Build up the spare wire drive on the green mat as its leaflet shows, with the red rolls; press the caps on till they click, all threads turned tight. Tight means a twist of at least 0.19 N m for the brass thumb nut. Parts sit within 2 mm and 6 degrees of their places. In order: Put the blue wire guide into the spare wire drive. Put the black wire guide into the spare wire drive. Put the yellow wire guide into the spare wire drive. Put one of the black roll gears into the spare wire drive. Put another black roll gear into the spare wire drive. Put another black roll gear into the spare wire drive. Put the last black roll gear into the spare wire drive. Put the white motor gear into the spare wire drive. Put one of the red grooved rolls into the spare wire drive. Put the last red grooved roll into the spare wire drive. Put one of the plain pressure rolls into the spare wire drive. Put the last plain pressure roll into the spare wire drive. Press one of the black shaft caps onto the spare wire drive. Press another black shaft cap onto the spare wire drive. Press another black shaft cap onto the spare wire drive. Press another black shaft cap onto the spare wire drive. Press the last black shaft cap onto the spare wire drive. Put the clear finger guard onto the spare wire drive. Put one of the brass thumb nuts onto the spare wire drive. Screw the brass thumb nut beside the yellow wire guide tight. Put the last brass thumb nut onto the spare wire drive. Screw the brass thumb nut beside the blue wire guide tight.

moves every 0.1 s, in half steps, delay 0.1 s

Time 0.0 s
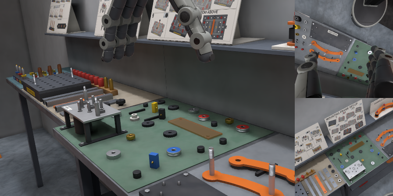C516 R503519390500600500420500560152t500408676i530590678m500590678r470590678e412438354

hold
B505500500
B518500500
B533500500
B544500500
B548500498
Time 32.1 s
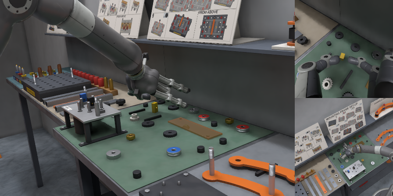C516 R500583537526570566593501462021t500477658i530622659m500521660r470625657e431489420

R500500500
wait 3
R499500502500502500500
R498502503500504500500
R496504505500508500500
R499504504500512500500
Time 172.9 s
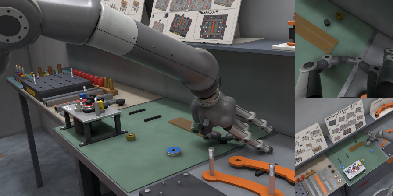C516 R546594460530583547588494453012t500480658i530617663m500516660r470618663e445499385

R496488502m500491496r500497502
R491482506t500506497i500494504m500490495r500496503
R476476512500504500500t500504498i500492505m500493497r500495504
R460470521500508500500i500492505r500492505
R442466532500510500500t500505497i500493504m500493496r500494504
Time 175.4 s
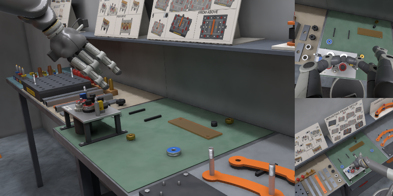C516 R452550505548582530560494420012t500480658i530594676m500515660r470595676e360475408

R438544531499504502500e524494495
R460556521502502501500e522496504
R480556510t500508496m500488494e519498509
R492542504t500507496m500489494
R499526502t500506497m500490495
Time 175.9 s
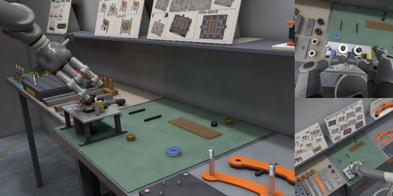C516 R440562510548583529558495418012t500480658i530594676m500515661r470595676e364474407

R498512499t500505497m500492496r500499500
Rm500493496
hold
hold
Rr500501500
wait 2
R500506503
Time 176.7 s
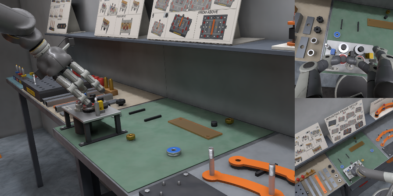C516 R440565510548583529558495419012t500480658i530594676m500515661r470595676e365474407

R500512503498502499500
R500514503
R500512500
R500514500
R500516500
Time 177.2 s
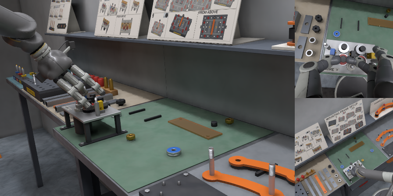C516 R440567511549583528557494418012t500480658i530594676m500515661r470595676e368473408

R500520500
R500518500
Rm500491496
R501514498t500505498m500489496
Rt500506498m500488495
Rt500507498m500487495
R501512498t500508497m500485493
R501506498
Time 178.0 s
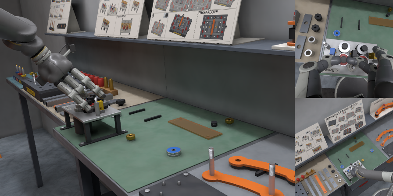C516 R440570511549582529557494418012t500481657i530594676m500517659r470595676e369473409

R501498498
R501494498
R501492498
hold
hold
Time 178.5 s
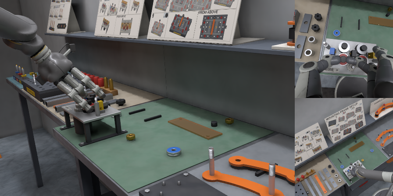C516 R440569511549583528557494418012t500480658i530594676m500515660r470595676e369473409

hold
Rt500505497m500493496
Rt500500499m500499500
Rt500498500m500502500
Rt500497500m500503500
Rt500496500m500505500
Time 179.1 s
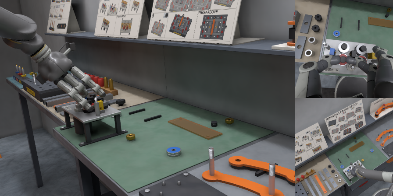C516 R440568511549583528557494418013t500479658i530594676m500516660r470595676e368473409

Rt500498500i500514493r500514493
Ri500517491r500520489
Rt500501500i500517490r500519488
R499496502i500516489r500515489
R499484502i500514490r500511491
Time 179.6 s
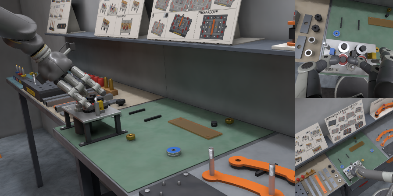C516 R440568511549583528557494418019t500477658i530611667m500520661r470614666e368473409

R500470500i500510492r500508493
R501454498i500505495r500505496
R505438496
R513422492499498502500i500502498
R529426481
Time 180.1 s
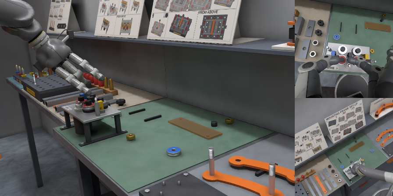C516 R441556510549583528557494418019t500478658i530623657m500520661r470625657e363474406

R552452469499498502500
R570490465499498502500
R577530465499496502500
R575554468499496502500
R573562471
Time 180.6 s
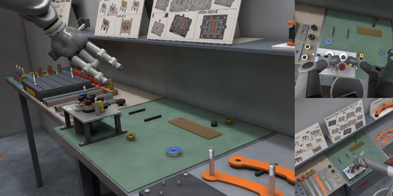C516 R457552502546584529560494420019t500478658i530625657m500520661r470624657e366473405

R576562476500498500500
R576562481
R576560484502498501500
R579560486500498500500
R583558488500498500500
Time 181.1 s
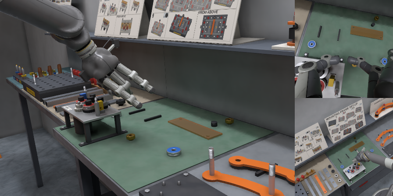C516 R478569496544585530562495422019t500478658i530625657m500520661r470624657e384473408

R584554490500498500500
R584548490500498500500
R587544492500498500500
R592540493500498500500
R594534494500498500500
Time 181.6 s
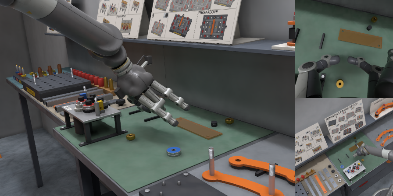C516 R502583493542586530564495423019t500478658i530625657m500520661r470624657e408477410

R595526495500498500500e587538496
R597518496500496500500e584542494
R599510493e577542496
R595502495500498500500e570544499
R586498498499498502500
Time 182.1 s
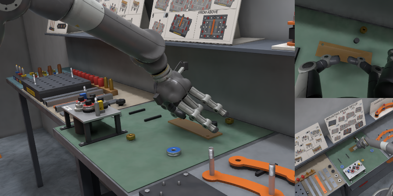C516 R528589492540586530566496425019t500478658i530625657m500520661r470624657e432488410

R573496499
R553496499500500500500
R533498499
R516500499
R506500499
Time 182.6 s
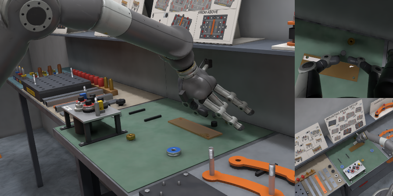C516 R544588491538587530567496426019t500478658i530625657m500520661r470624657e444497411

hold
hold
R499500502
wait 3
R500502500t500497499m500504499
R502506504
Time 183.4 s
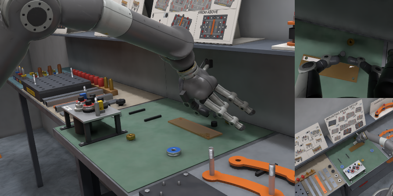C516 R544588491539587530567496426019t500478658i530625657m500520661r470624657e444497411

R507514507502498501500t500497500m500503500
R510520510
R510522510t500499500
R507522510
R507516507
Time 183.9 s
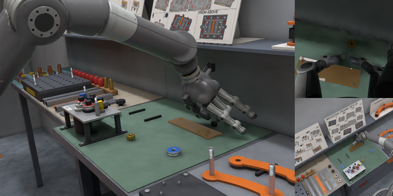C516 R546592493538587531568497426025t500475658i530625657m500524660r470624657e447500412

R505508504
R503502502
hold
hold
hold
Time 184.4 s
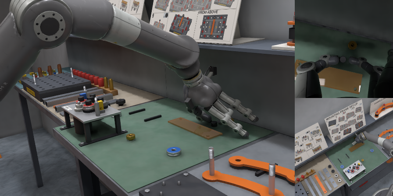C516 R547595494538587531567497426026t500474658i530625657m500524660r470624657e449502413

Rt500505500m500495500
hold
Rm500495500
Rt500503500m500495500
Rt500503500m500495500
Rt500503500m500495500
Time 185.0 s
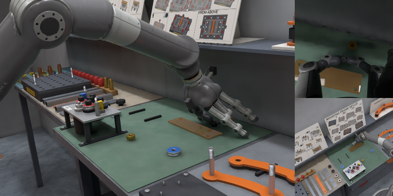C516 R547595494538587531567497426014t500479658i530625657m500517660r470624657e449502413

Rt500504500m500495500
Rt500501499i500499501m500496498
Rt500504497i500496504m500492495r500494505
Rt500507495i500493506m500487491r500493506
Ri500492506m500487492r500492506
R499498502t500509495i500492506m500485492r500492506
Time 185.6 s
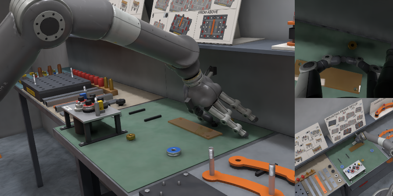C516 R547595494538587531567497426012t500480658i530621660m500515661r470621660e449502413

R499496502i500492506r500492506
R499494502i500492505r500492506
R497492498i500492505r500492505
R492488497i500492505r500492505
R480484490i500492505r500492505
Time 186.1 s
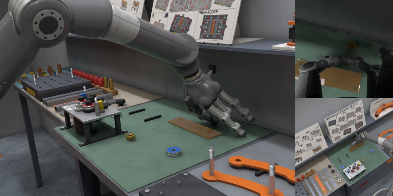C516 R547593494538587531567496426012t500480658i530609669m500515661r470612666e448501413

R462480480i500492505r500492505
R441480469i500491504r500492505
R424482462i500493503r500491504
R413484464e431448465
R404482469499498502500m500486492r500494502
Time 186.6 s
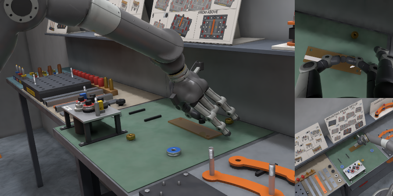C516 R534589488539587531567496426012t500480658i530596675m500515661r470600674e437491408

R402478475
R402470485499498502500
R404464497
R405460505
R406456513
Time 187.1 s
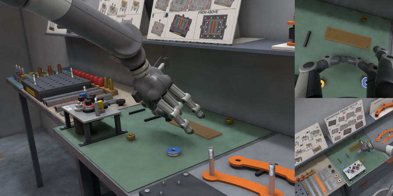C516 R508582482539587531568496427012t500480658i530595676m500515661r470594676e413478403

R409454520
R410454526
R411454527
R409456530
R409458533e403502518
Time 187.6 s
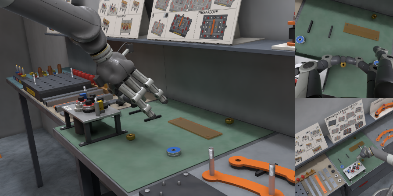C516 R483569487539587531568496427012t500480658i530595676m500515661r470594676e385473407

R406466533500496503500
R404474534
R404480534e440506484
R402490533e461504469
R413502528500498500500e477502466
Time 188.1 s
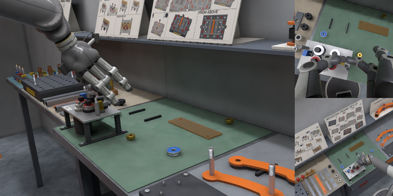C516 R457561496538587532569496428012t500480658i530595676m500515661r470594676e361474409

R430514521e493500473
R451518514t500508495i500499501m500488494r500500501e503498482
R473518507t500506497m500492496r500499501e509498491
R488514503t500505497m500493497e510498497
Rr500499500e506500499
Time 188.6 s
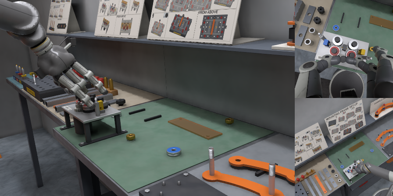C516 R440564501538587532569496428012t500480658i530595676m500515661r470595676e358475403

hold
Rr500501500
hold
hold
R500502503
R502506504
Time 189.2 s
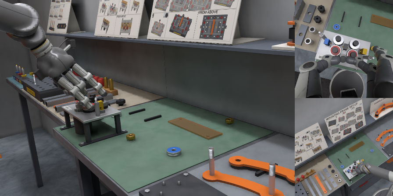C516 R440565501538587532570496428012t500480658i530594677m500515661r470595676e359474402

R500510503
R500512500
R500514500
R500518500
R500520500
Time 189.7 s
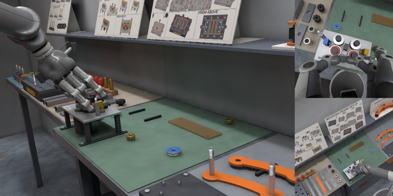C516 R440568502538587532570496428012t500480658i530594677m500515661r470595676e361474403

R500518500
Rm500491496
R500514500499500502500t500506498m500490496
Rt500507497m500488495
Rt500508497m500487494
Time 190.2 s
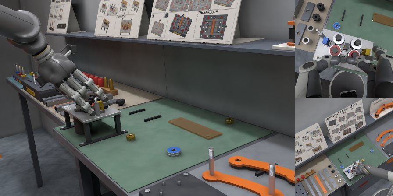C516 R440570502538587533570496428012t500480657i530594677m500516660r470595676e361474404

Rt500509496m500485493
R500506500
R500500500
R500496500
R500492500
hold
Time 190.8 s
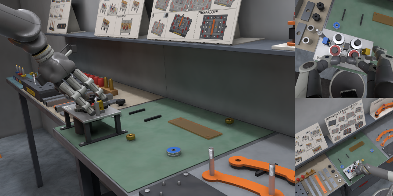C516 R440569502537587532570497428012t500480658i530594677m500515661r470595676e361474404

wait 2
Rt500505498m500492496
Rt500500499m500499500
Rt500498500m500502500
Rt500497500m500503500
Rt500495500m500505500
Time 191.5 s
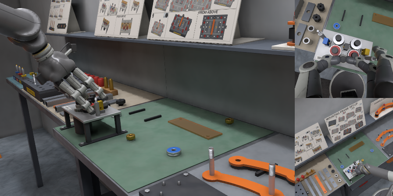C516 R440568502538587532570497428012t500480658i530594677m500515661r470595676e361474403

Rt500498500i500514493m500505499r500514493
Ri500519489m500503499r500517491
Rt500501500i500519489m500501499r500521487
R501496498i500515489r500517488
R501488498t500501500i500512490
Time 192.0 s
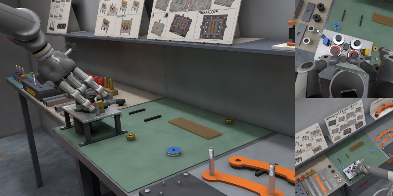C516 R440568502538587532570497428020t500477658i530611668m500520660r470611668e361474403

R511476495i500505495r500508493
R525466489498504499500i500507494
R550470482497506498500
R577484479497506498500i500507494
R595498482496506499500
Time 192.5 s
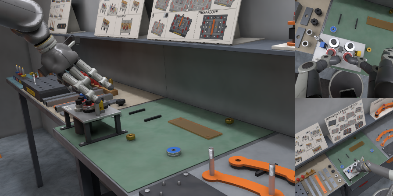C516 R446562499539587530568495427019t500477658i530620662m500520660r470624658e361474403

R600508488496504499500i500504496
R600514496497502498500
R602516500498502496500
R602518502498502496500i500504496
R600518506498502496500i500503497
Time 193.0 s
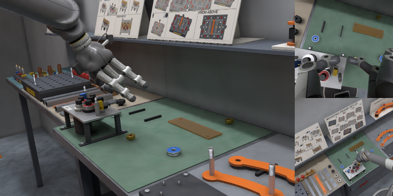C516 R473564496541588526565492425019t500477658i530621660m500520660r470624657e383473408

R600518506498504496500
R600520506498506496500
R597522509498510496500
R596522511498512496500i500503497
R587520509498512496500
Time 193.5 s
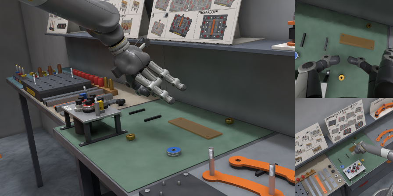C516 R501570497543588521562488422019t500477658i530620661m500520660r470624657e410478412

R572518506498512496500
R551516505498512496500i500503497
R531512505e528516513
R515508503500504497500i500503497e515510503
Ri500503497
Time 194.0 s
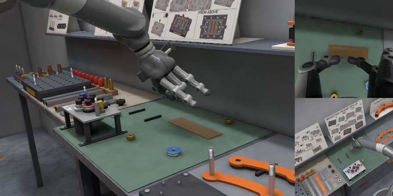C516 R519575498546587515554486417019t500477658i530618663m500520660r470624657e424485418

Ri500503497
hold
Ri500505496
hold
hold
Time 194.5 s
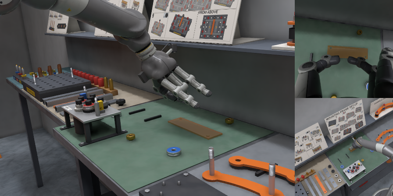C516 R520575498547587514553485416019t500477658i530616664m500520660r470624657e424485418

Rt500492500i500505496m500508500
R502500501t500485502i500505496m500517503
Rt500482509m500524516
Rt500478517m500517515
hold
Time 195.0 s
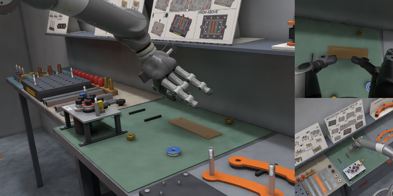C516 R520575499547587514553485416046t500466661i530623658m500536666r470624657e425485418

Rt500490509i500502498m500505505
hold
hold
Rt500501499
Ri500503497
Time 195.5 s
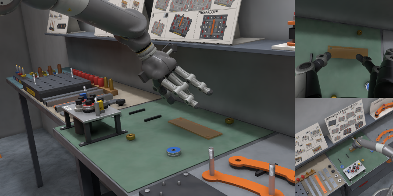C516 R520575499547587514553485416076t500449676i530623659m500548678r470624657e425485418

R502502501
R503504502
R506508502
R508510503
R511512505
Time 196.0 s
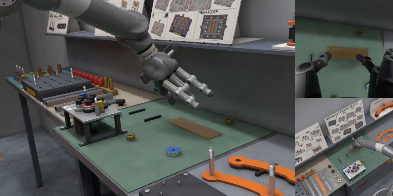C516 R521576499547587514553485416075t500449676i530622659m500548678r470624657e426486418

R511514505
R512516504
R512516504500498500500
R512516504
R512516504
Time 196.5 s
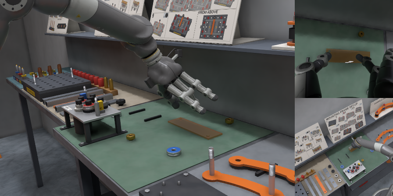C516 R524580500547587515553485417075t500449676i530622659m500548678r470624657e429488420

R509516504
R509516504
R509518504
R509518504
R508516503
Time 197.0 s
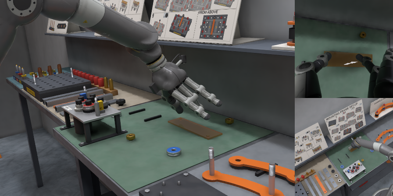C516 R527585501547587515553485417075t500449676i530622659m500548678r470624657e432491422

R506516502
R504516501
R502512501
R500508500
R500504500
